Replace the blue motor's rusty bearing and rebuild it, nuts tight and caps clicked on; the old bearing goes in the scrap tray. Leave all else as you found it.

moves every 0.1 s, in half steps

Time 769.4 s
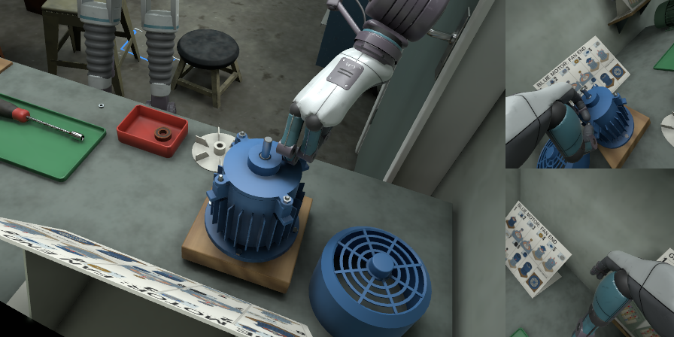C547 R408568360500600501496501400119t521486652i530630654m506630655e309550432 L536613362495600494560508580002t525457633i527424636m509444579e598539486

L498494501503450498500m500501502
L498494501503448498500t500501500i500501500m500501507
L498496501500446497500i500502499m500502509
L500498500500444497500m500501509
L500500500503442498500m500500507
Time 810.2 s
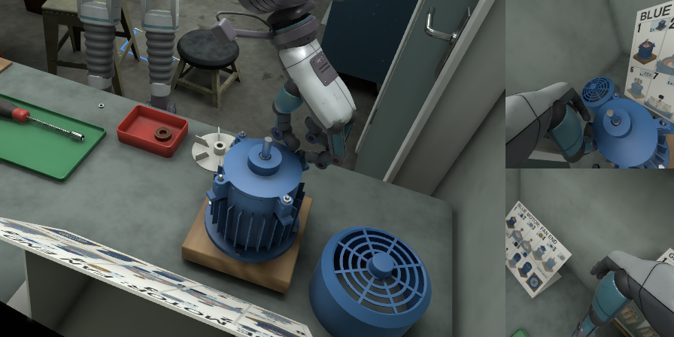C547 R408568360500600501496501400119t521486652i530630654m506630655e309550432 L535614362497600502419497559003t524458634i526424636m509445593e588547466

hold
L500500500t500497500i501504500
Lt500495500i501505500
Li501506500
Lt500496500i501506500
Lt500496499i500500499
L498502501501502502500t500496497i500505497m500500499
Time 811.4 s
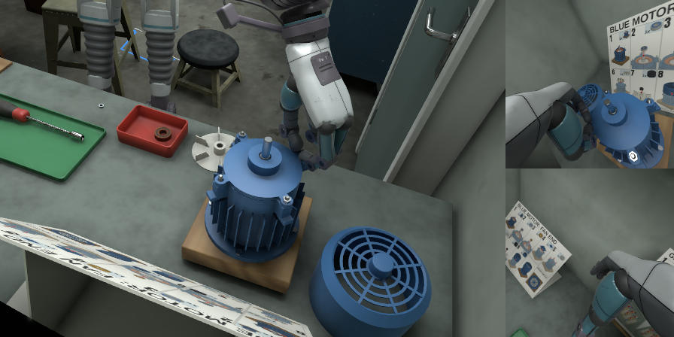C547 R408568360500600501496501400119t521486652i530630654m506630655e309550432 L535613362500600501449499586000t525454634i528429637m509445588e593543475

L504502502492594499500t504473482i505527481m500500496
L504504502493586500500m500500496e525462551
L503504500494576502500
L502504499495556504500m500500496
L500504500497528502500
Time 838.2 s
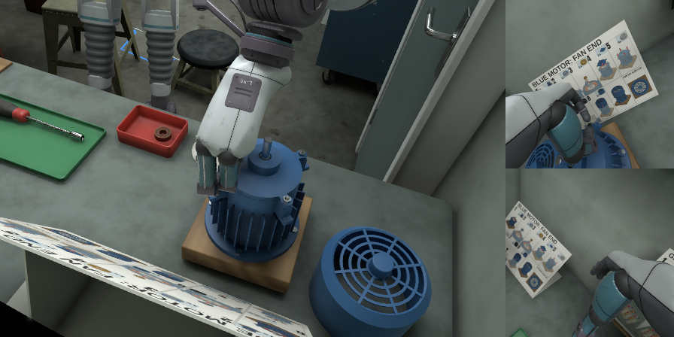C547 R408568360500600501496501400119t521486652i530630654m506630655e309550432 L506611346501600506520494598004t524460634i527426635m509445584e583547458

L498498501493422497500i500499500m500500507
L497500502493420497500m500500506
L497500502492410496500t500499500m500501505
L497500502491400494500
L494500502493392490500e423540425
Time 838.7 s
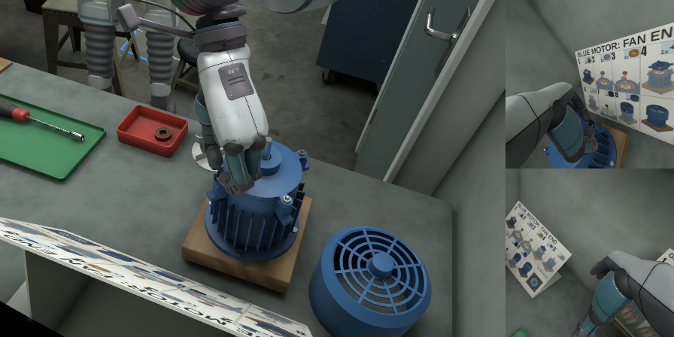C547 R408568360500600501496501400119t521486652i530630654m506630655e309550432 L506611347499600499440500580002t524458634i527425635m509446592e576555451

L493500500495388489500
L492498499497410490500m499500501
L493506500500440490500e438522448
L496502501501458492500e460486455
L497500500501462494500e474442450
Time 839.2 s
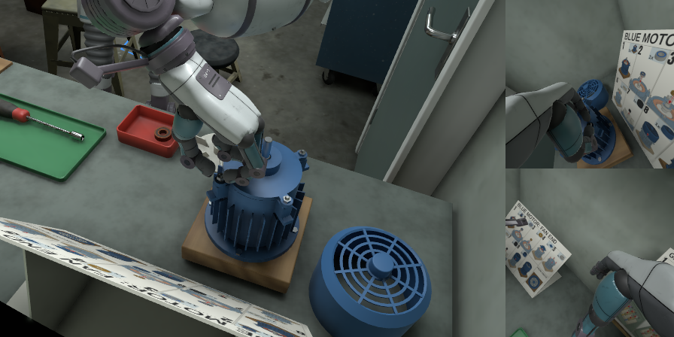C547 R408568360500600501496501400119t521486652i530630654m506630655e309551432 L505612347505600497404506526002t524458634i527425635m508446593e559561436

L497500500502464496500e478416449
L500502500502464496500e476416453
L499500498502470499500e478442466
hold
hold
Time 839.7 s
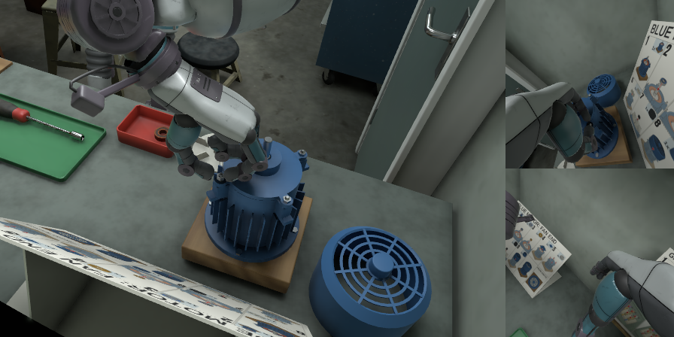C547 R408568360500600501496501400119t521486652i530630654m506630655e309550432 L505612347507600499400507503002t524458634i527425635m508446593e554545426

L501500502502500499500
hold
hold
hold
hold
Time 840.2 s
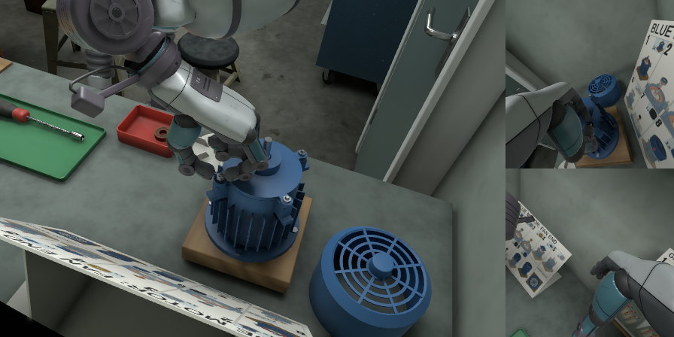C547 R408568360500600501496501400119t521486652i530630654m506630655e309550432 L505612347508600500400508503002t524458634i527425635m508446593e554545426

hold
hold
L500500497t500496500i501504500e500488497
Lt500495500i501505500e499482496
L499500498e499482496
Lt500496500i500501500e500482497
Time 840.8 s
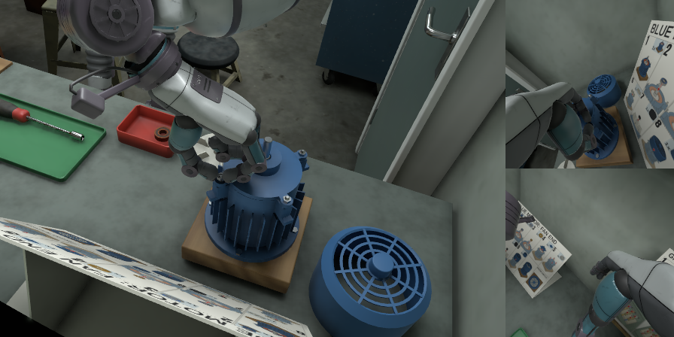C547 R408568360500600501496501400119t521486652i530630654m506630655e309550432 L505612346508600500400508503000t524454634i527428636m508446593e554542425

Lt500496499
Lt500501499i500502499e500484497
Lt500499498i500504498m500500498
Lt500498498i500505497m501501496
hold
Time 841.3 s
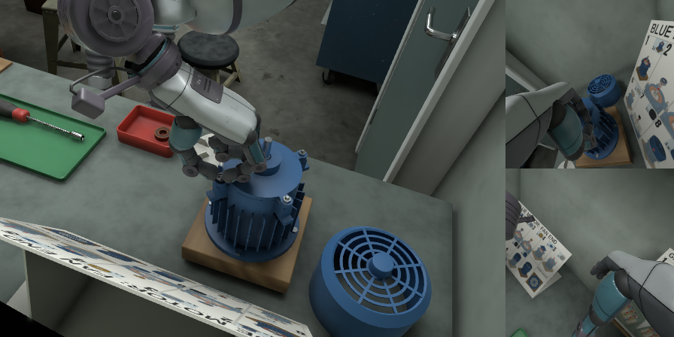C547 R408568360500600501496501400119t521486652i530630654m506630655e309550432 L505612346508600500400508503000t524453633i527428636m508446591e554539425

L500500500500502500500i501505498m500500496
L500500500500506500500m500500496
L500500500500516500500m500500496
L500500500500546503500m500500496
L503502500502578506500e567470548
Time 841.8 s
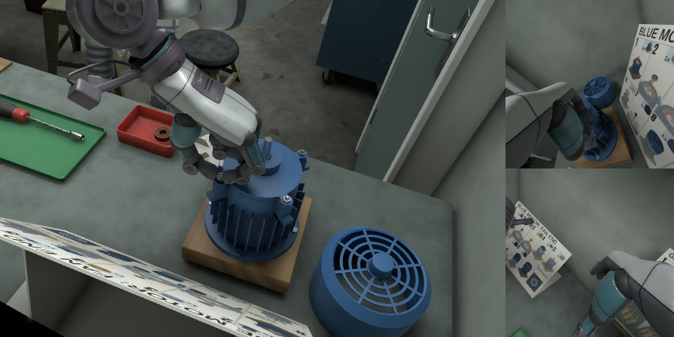C547 R408568360500600501496501400119t521486652i530630654m506630655e309550432 L505612346507600499402507520000t524453633i527428636m509446585e558538427

L504502502503592508500m500499497
L506500501503594508500
L506502501503594508500m500499498e573476573
L504502499506592508500
L503500500507590507500
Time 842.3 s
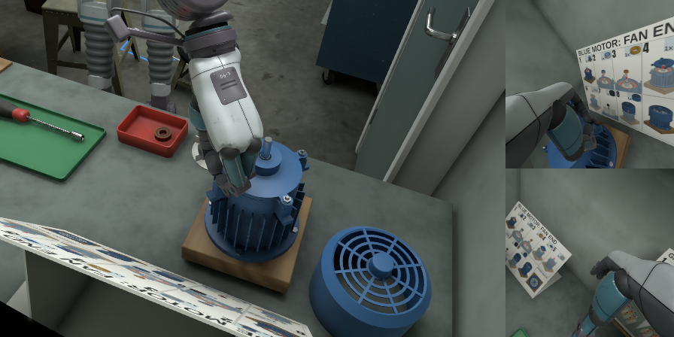C547 R408568360500600500496500400119t521486652i530630654m506630655e309550432 L505613346502600501452500588000t524454633i527429636m509445581e576531444

L503502500507590507500e545484556
L502502499505582506500
L503500498504574505500
L502500499504568502500e511486515
L502502499504564502500
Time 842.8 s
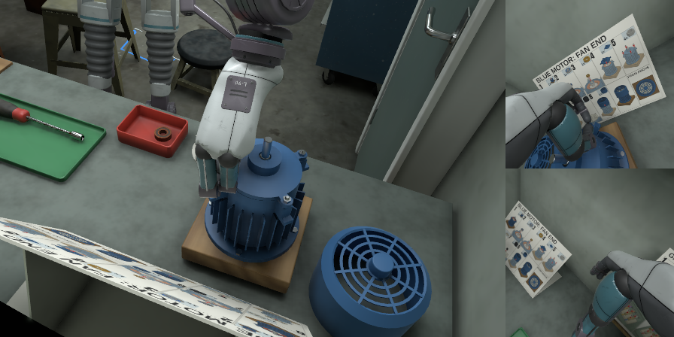C547 R408568360500600501496501400119t521486652i530630654m506630655e309550432 L505613346503600505524494597000t524454633i527429636m509445581e583527453

L502502499504562502500
L502500499503552500500
L502500499503540500500
L502500499501524502500
hold
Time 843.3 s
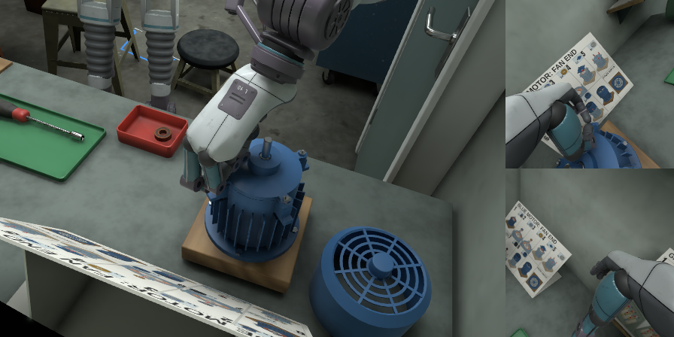C547 R408568360500600501496501400119t521486652i530630654m506630655e309550432 L505613346505600506562492578000t524454634i527429636m509445581e583527452

hold
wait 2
Lt500497499i500502499
L503498500t500499500i500501500
L503498500500494500500t500501500i500499500
L503498500500484500500
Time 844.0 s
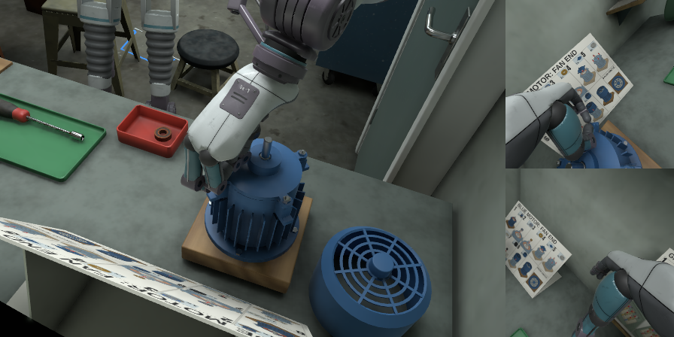C547 R408568360500600501496501400119t521486652i530630654m506630655e309550432 L506612346505600506561492579000t524454634i527429636m509445581e583527452

L501498502500466500500t500502500i500498500e507508510
L501496502498448501500t500502500e508520514
L501494502496438501500t500503500i500497500m500500502
L500492500494434499500m500501505
L500498503494432499500m500500507
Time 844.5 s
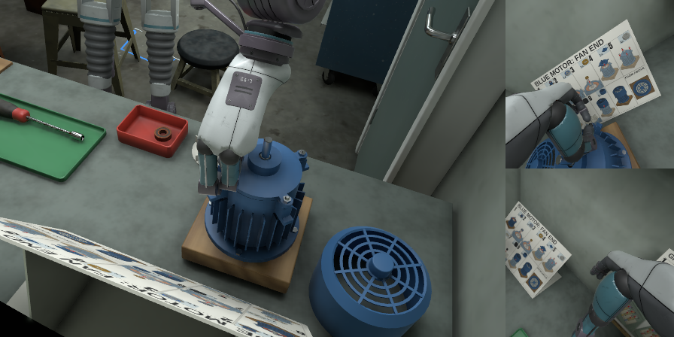C547 R408568360500600501496501400119t521486652i530630654m506630655e309550432 L506611346501600506518494598001t524457634i527426636m509445583e584530454

L498502501494430499500m500500507
L497500500493424497500m500500506e478514469
L497502502492412496500m500500504
L496500501493402493500e448518434
L494500499493394490500m500500501
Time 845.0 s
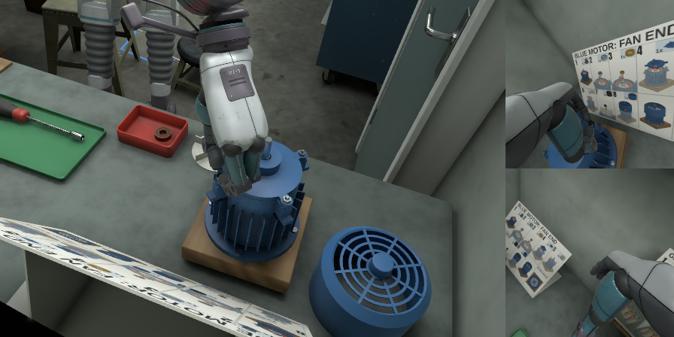C547 R408568360500600501496501400119t521486652i530630654m506630655e309550432 L506611347499600499445500583002t524458634i527425636m509446592e577535445

L493500500495390489500m500500501e410528409
L493504500499398488500
L493504497500414490500e416516428
L496508501501436492500e435494444
L496504501503456493500e454482460
